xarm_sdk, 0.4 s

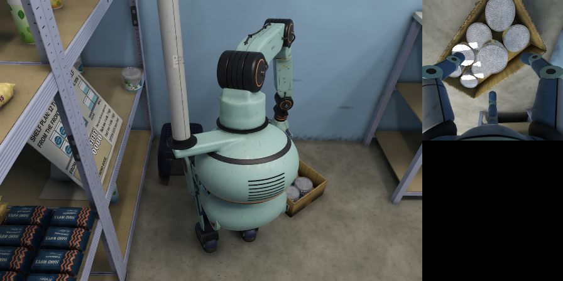R 275 -344 247, 0 0 -100, 60 -80 0, 108, tips 0 -62 147, 53 32 147, -54 31 147. Base. Camera -855 369 1393, 71 -24 -66, -30 -95 2
arm.set_servo_cartesian([274.8, -344.0, 246.9, -179.8, 0.0, 36.8])
arm.set_gripper_position(648)
arm.move_thumb(0.0, -62.2, 146.7)
arm.move_index(53.4, 31.5, 147.1)
arm.move_middle(-53.9, 31.1, 147.2)
base.move(0.0, 0.0, 0.0)

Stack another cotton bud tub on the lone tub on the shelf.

arm.set_servo_cartesian([271.8, -349.3, 223.4, -180.3, 0.1, 37.6])
arm.set_gripper_position(651)
arm.move_index(53.6, 31.7, 147.1)
arm.move_middle(-54.2, 31.2, 147.2)
